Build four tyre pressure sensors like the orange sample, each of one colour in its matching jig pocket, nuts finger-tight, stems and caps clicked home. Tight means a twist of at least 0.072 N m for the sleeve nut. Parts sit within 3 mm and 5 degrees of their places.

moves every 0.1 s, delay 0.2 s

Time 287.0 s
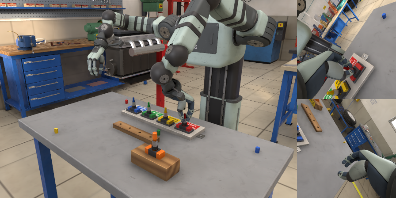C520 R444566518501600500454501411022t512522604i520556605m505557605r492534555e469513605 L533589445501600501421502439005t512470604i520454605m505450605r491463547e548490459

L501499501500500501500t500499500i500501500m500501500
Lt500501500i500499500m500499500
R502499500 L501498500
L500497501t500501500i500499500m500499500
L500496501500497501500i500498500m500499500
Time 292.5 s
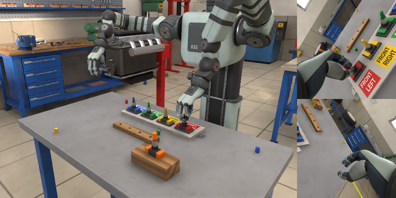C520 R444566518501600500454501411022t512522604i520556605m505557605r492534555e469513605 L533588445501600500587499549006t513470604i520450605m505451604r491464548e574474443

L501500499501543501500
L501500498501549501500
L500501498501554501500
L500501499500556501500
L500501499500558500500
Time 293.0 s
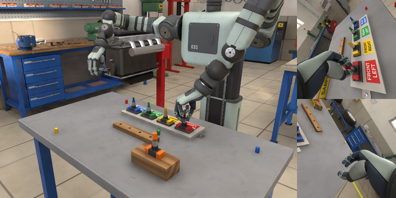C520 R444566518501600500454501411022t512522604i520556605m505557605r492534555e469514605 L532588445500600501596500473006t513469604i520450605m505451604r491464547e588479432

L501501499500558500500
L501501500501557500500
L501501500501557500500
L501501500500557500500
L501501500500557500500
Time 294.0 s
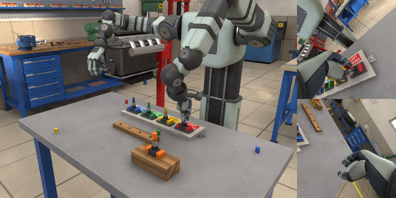C520 R444566518501600500454501411022t512522604i520556605m505557605r492534555e469514605 L532589445500600501450501413006t513469604i520450605m505451605r491464547e558488446

Lt499491497i499506498
Lt499493498i499505499
Lt500497499i499502499m500501499
L502500500t500501500i500499500m500499500
hold
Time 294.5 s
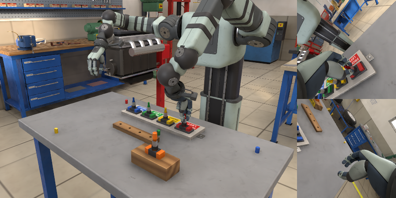C520 R444566518501600501454501411022t512522604i520556605m505557605r492534555e469514605 L532589445500600501445501416008t513470604i520449605m505450604r491464547e555488449

Lt500501500i500499500m500499500
Lt500501500i500499500m500499500
Lt500503500i500497500m500497500
Lt500504500i500496500m500495500
Lt500503500
Lt500503500i500499500m500498500r500501502
Lr500501504
L501499500i499501500m500500501r500502505
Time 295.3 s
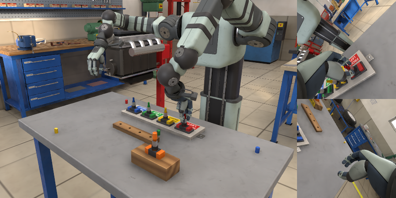C520 R444566518501600500454501411022t512522604i520556605m505557605r492534555e469514605 L532589445501600501446501416016t513474604i521445605m505446604r491464547e555488449

L501498500t500501500r500501505
L501497500r500501504
L502497500500498501500r500500503
L502498500500485501500r500500502
L502499500500469500500
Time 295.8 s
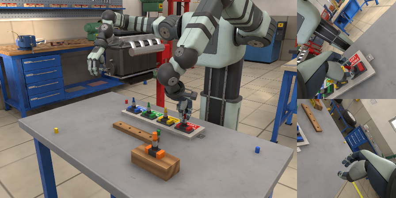C520 R444566518501600500454501411022t512522604i520556605m505557605r492534555e469514605 L532588445501600500446501416018t513476604i520445605m505445605r492466553e555488449

L502500499500457500500
L503500499500451500500
L502499500500448500500
L502499501500448501500e541491478
L502499501500448501500
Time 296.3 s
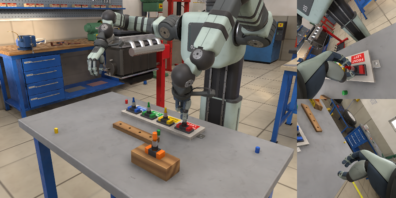C520 R444566518501600501454501411022t512522604i520556605m505557605r492534555e469514605 L532588445501600500498500400018t513476604i520445605m505445605r492466555e567485439

L502499500500449500500
L501499500500449500500
L501500500500448500500
L502500500500448500500
L502500501499448500500
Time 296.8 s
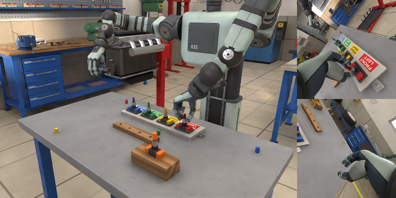C520 R444566518501600500454501411022t512522604i520556605m505557605r492534555e469514605 L532587445501600501579500439018t513476604i520445605m505445605r492466555e586480432

L501499501499452500500
L501499501499455500500e476492516
L500500500499458500500e472495517
L500500500499462500500e463496525
L501500500500464500500e459499529
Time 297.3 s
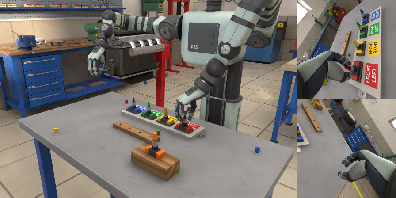C520 R444566518501600501454501411022t512522604i520556605m505557605r492534555e469514605 L533588445501600501597499523018t513476604i520445605m505445605r492466555e584475436

L501500501499464500500e460505526
L501500501499463500500e460509528
L501499500499467501500
L501499500499481501500
hold
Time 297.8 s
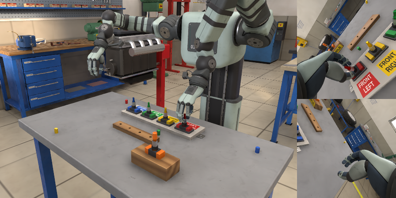C520 R444566518501600500454501411022t512522604i520556605m505557605r492534555e469513605 L533588446500600501559499581018t513476604i520445605m505445605r492466555e562476452

hold
hold
hold
L501500501
hold
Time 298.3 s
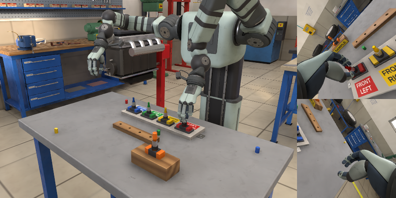C520 R444566518501600501454501411022t512522604i520556605m505557605r492534555e469513605 L533588445500600500550500587018t513476604i520445605m505445605r492466555e560477454

L501500501
hold
hold
Lm500501500
L502499499501500500500t500496500i500504500m500505500
hold
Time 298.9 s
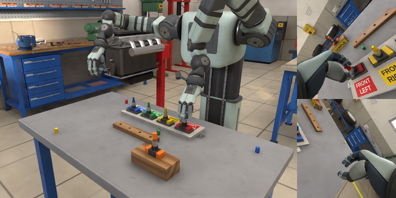C520 R444566518501600500454501411022t512522604i520556605m505557605r492534555e469513605 L532588446500600500550500587018t513476604i520445605m505445605r492466555e559477454

Lt500496500i500505500m500505500
Lt500499500i500501500m500501500
L501500500500501500500t500495499i500502500m500503499r500500499
L501501500500507500500t501492498i499503499m500504498r500500497
L502502500500515500500t500495499m500503499
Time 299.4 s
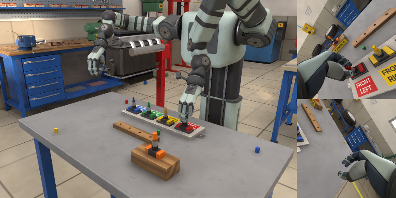C520 R444566518501600501454501411022t512522604i520556605m505557605r492534555e469513605 L533588445500600501550499587010t513473604i520449605m505450606r492466555e560476453

L502502500500525500500t500494499i499504499m500503499e522497479
L502502499501532500500t500493498r500500498e530493478
L502501499501535500500t500492497i500505498m500503499r500500498e533493478
L502500499500536501500t500490497i500506498r500500498e537500473
L501500499500538501500m500503499r500500498
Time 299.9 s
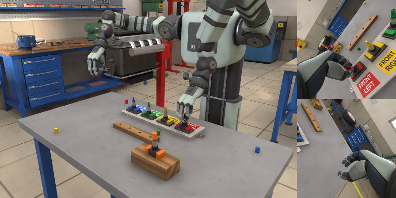C520 R444566518501600500454501411022t512522604i520556605m505557605r492534555e469513605 L533588445501600501575499567007t513471604i519450605m505452605r492466552e569475446

L501500499501540501500t500491497i499506498r500500498
L501500499501545501500m500504498r500499498
L501500499501551501500
L500500499500555501500
L500500500500556501500r500499499
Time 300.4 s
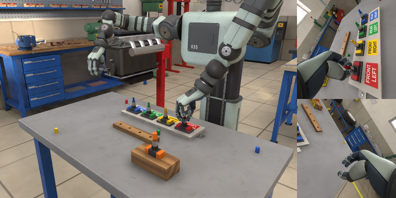C520 R444566518501600501454501411022t512522604i520556605m505557605r492534555e469514605 L533588445501600501600499503006t513470604i521450605m505452605r492466549e588478432

L501500500501556500500
L501500500501556500500
L501500500500555500500
L501501500500554500500
L501501500500555500500
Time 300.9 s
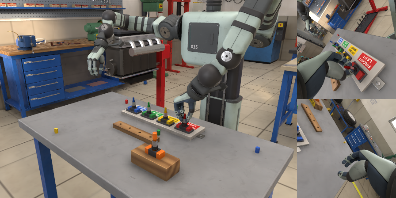C520 R444566518501600501454501411022t512522604i520556605m505557605r492534555e469514605 L532588445500600501558501419006t513470604i521450605m506452604r491465548e582483431

L502500500500553500500
L502500501500550500500
L501501501500543500500
L501500500500527500500
hold
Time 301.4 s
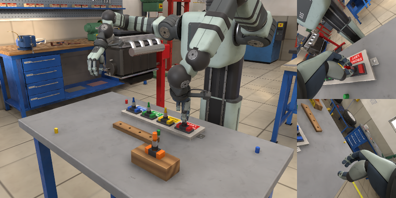C520 R444566518501600500454501411022t512522604i520556605m505557605r492534555e469514605 L532589445500600501468501405006t513470604i521450605m505452604r491465548e561487443

L502500499500501500500
hold
L502500500t500493498i499504499m500503499r500499499
Lt500498500i499501500m500501500r500500499
Lt500501500i500499500m500499500r500501500
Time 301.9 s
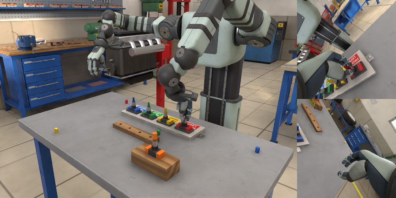C520 R444566518501600500454501411022t512522604i520556605m505557605r492534555e469513605 L532589445500600502446501416006t513470604i521450605m505452604r491465548e556489448

Lr500501501
Lt500501500i500499500m500499500r500500501
Lt500501500m500499500
Lt500503500i500497500m500496500
Lt500503500i500496500m500495500
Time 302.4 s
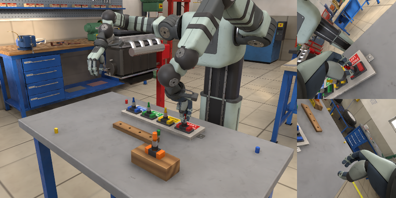C520 R444566518501600501454501411022t512522604i520556605m505557605r492534555e469514605 L532589445500600501447501415009t513471604i521448605m505451605r491465548e556488448

Li500496499
Li500499500
Lt500501500r500501503
L502498500t500502500r500501505
Li499501500r500502505
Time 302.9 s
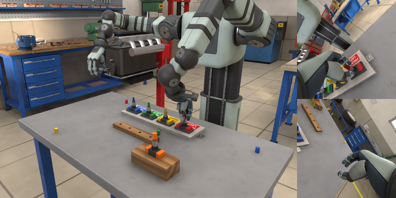C520 R444566518501600501454501411022t512522604i520556605m505557605r492534555e469514605 L532589445500600501447501415016t513474604i521444605m505446605r491464548e556488448

L501497500i499500500m500499500r500501504
L501497500500498500500r500500503
L501498500500484500500r500500502
L502499500500467500500
L503500499500456500500r500500501
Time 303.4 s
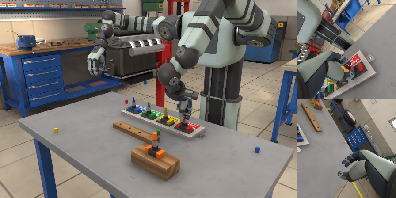C520 R444566518501600500454501411022t512522604i520556605m505557605r492534555e469514605 L532588445501600501454501411018t513476604i520445605m505445605r492466555e558488446

L503500499500451500500
L502499500500448500500e542492475
L501499501499448500500
L502499501499448500500
L502499501500448500500
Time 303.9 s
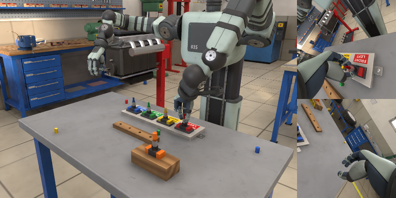C520 R444566518501600501454501411022t512522604i520556605m505557605r492534555e469514605 L532588445500600501529501404018t513476604i520445605m505445605r492466555e574484435

L502499500500448500500
L501500500500448500500
L501500500499448500500
L501499500499449500500
L501499501499453500500e485492511
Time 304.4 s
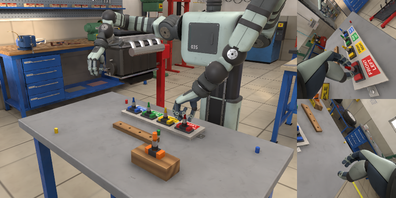C520 R444566518501600501454501411022t512522604i520556605m505557605r492534555e469514605 L532588445501600502594500467018t513476604i520445605m505445605r492466555e589479431

L501500501499457500500e481496510
L501500501500460500500e472497515
L501500500500462500500e462496523
L501500500499464500500e458500526
L501500501499464500500e458506526
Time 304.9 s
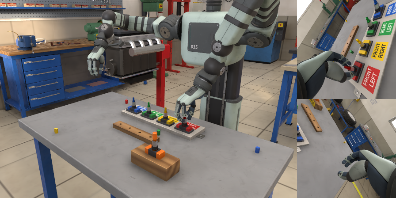C520 R444566518501600501454501411022t512522604i520556605m505557605r492534555e469514605 L533588445501600502590499544018t513476604i520445605m505445605r492466555e582476436

L501499501499463500500e457507532
L501499500499466500500
L501499500499479500500
L502500500
hold
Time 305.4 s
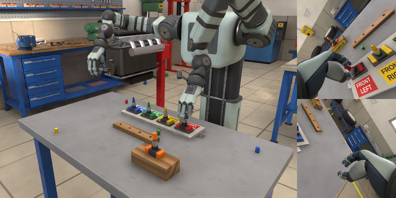C520 R444566518501600500454501411022t512522604i520556605m505557605r492534555e469514605 L532588446500600501549499587018t513476604i520445605m505445605r492466555e562477450

hold
hold
Li500501500
L500499501t500497500i500504500m500503500
Lt500496500i500505500m500504500
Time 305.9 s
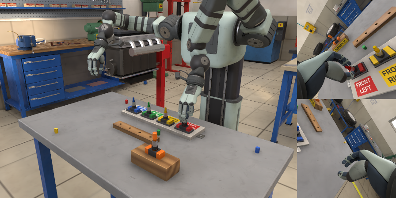C520 R444566518501600501454501411022t512522604i520556605m505557605r492534555e469513605 L533588445500600501547499588018t513476604i520445605m505445605r492466555e560478453

Li500505500
Lt500496500i500504500m500504500
L501500500500501500500t500499500i500501500m499500500
L501501500500507500500t500495499i500503499m500502500r500500499
L502502500500515500500m500501499r500500497
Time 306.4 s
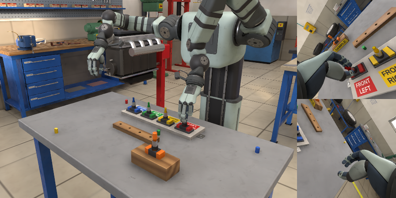C520 R444566518501600500454501411022t512522604i520556605m505557605r492534555e469513605 L532588446500600501547499588010t513472604i520450606m505449605r492466555e560477453

L502502499501524500500m500502499e524499475
L503502499501530500500t500496499i499503499m500503499e532495474
L502500499501534501500t500495498r500500498e536493476
L502499499500535501500t500493498i499504499m500503499r500500498e535495478
L501499499500536501500t499492498m500503499r500500498e531499481
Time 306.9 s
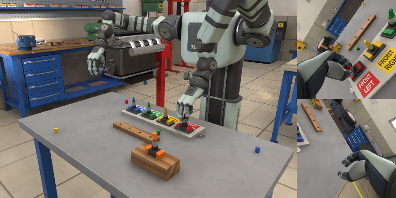C520 R444566518501600501454501411022t512522604i520556605m505557605r492534555e469513605 L533589446501600501576499565007t514471604i520451605m505450604r492466553e569476445

L501499499500536501500t499491497i499505498m500504498r500500498e529504481
L500499499501542501500r500500498
L501500499501550501500t499491497i499506498m500505498r500499498
L501500498501555501500r500499498
L501499499500556501500
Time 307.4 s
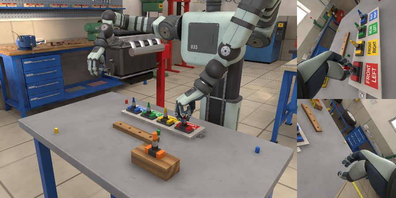C520 R444566518501600500454501411022t512522604i520556605m505557605r492534555e469514605 L532589445501600501600500493006t514470604i520452605m505450604r492466549e587478432

L500500499500556500500
L500500500500556500500r500499499
L500500500500557500500
L501500501501556500500
L501500501500556500500
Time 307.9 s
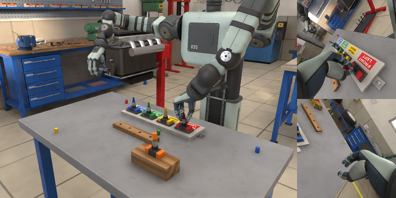C520 R444566518501600500454501411022t512522604i520556605m505557605r492534555e469514605 L532588445500600500557500418006t514470604i520453605m506450604r492465548e582482432

L501500501500555500500
L500500501500552500500
L500500501500548500500t499490497i499504499
L501500501500533500500
hold
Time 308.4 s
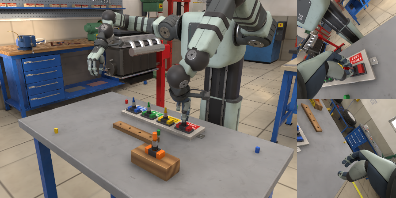C520 R444566518501600500454501411022t512522604i520556605m505557605r492534555e469514605 L532589445500600501457501409006t514470604i520452605m506450604r492464547e558488445

L501501500500503500500
hold
L501500500
hold
Lt499492497
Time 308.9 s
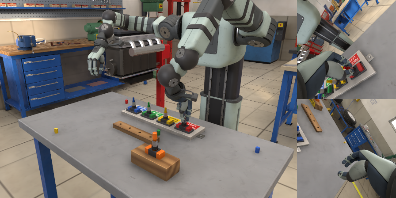C520 R444566518501600501454501411022t512522604i520556605m505557605r492534555e469514605 L532589445500600502446501416006t514470604i520452605m506450604r492464547e555489448

Lt499496499i500502500m500502500
Lt500501500i500499500m500499500
hold
Lt500501500
Li500499500m500499500
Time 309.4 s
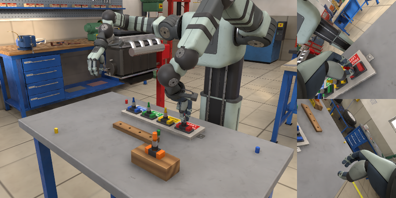C520 R444566518501600500454501411022t512522604i520556605m505557605r492534555e469514605 L532589445500600501446501416008t514471604i520451606m506449605r492464547e555489448

Lt500502500i500498500m500498500
Lt500504500i500495500m500495500
L502499500m500496500
Li500498500m500499500
Lt499501500i500498500r500501502
Lt499501500m500501500r500501504
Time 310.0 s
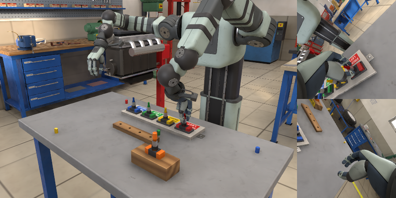C520 R444566518501600501454501411022t512522604i520556605m505557605r492534555e469514605 L532589445500600501446501416017t514475604i520446606m506445605r492464547e555489448

L501498500r500501504
Lm500499501r500501505
L502497500499499500500r500501504
L502498500499487500500r500501504
L502499500500470500500
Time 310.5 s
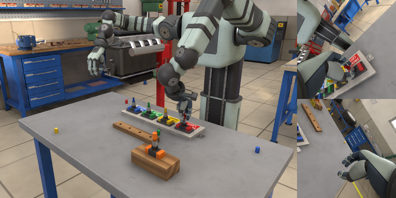C520 R444566518501600500454501411022t512522604i520556605m505557605r492534555e469514605 L532588445500600501446501416018t513476604i520445606m506445605r492466553e556488449

L502500499500455500500
L503499499500447500500
L503499500500445501500
L502499501500445501500e543490478
L501499501500445500500
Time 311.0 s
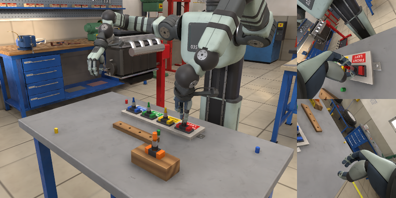C520 R444566518501600501454501411022t512522604i520556605m505557605r492534555e469514605 L532588445501600501510500401019t513476604i520445606m506445606r492466555e568485438

L501499501500444500500
L502499500500444500500
L502499500500444500500
L501500500499444500500
L501500501499444500500
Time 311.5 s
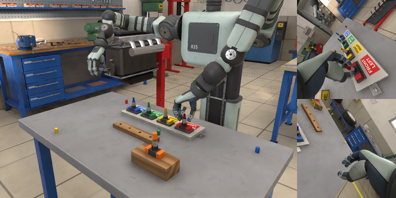C520 R444566518501600501454501411022t512522604i520556605m505557605r492534555e469514605 L532588445501600501593500464019t513476604i520445606m506445606r492466555e588479431

L501499501499450500500e478491516
L501499500499458500500
L500500500499463500500
L501500500500464500500e457495534
L501500501500465500500e463503528
